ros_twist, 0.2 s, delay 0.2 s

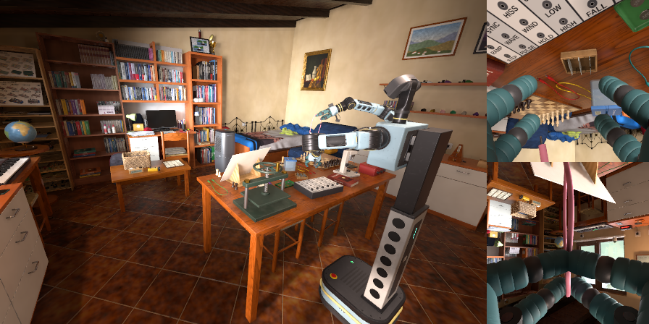R 550 14 1304, 61 61 -50, -71 71 0, 0, tips 19 -4 110, 19 6 109, -19 7 129, -19 -7 129. L 500 70 970, 46 -46 -76, 71 71 0, 48, tips 19 32 131, 19 -32 131, -19 -32 131, -19 32 131. Base. Camera -393 1306 1457, 78 -54 -33, -55 -83 4

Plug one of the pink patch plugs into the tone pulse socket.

right_twist: {linear: {x: 0.000, y: 0.000, z: 0.000}, angular: {x: 0.00, y: 0.00, z: 0.00}}
right_gripper: {position: 0.000}
right_thumb: {thumb_x: 0.000, thumb_y: 0.000, thumb_z: 0.000}
right_index: {index_x: 0.000, index_y: 0.000, index_z: 0.000}
right_middle: {middle_x: 0.000, middle_y: 0.000, middle_z: 0.000}
right_ring: {ring_x: 0.000, ring_y: 0.000, ring_z: 0.000}
left_twist: {linear: {x: 0.024, y: -0.025, z: 0.097}, angular: {x: 0.00, y: 0.00, z: 0.00}}
left_gripper: {position: 0.048}
left_thumb: {thumb_x: 0.000, thumb_y: 0.000, thumb_z: 0.000}
left_index: {index_x: 0.000, index_y: 0.000, index_z: 0.000}
left_middle: {middle_x: 0.000, middle_y: 0.000, middle_z: 0.000}
left_ring: {ring_x: 0.000, ring_y: 0.000, ring_z: 0.000}
cmd_vel: {linear: {x: 0.000, y: 0.000}, angular: {z: 0.00}}
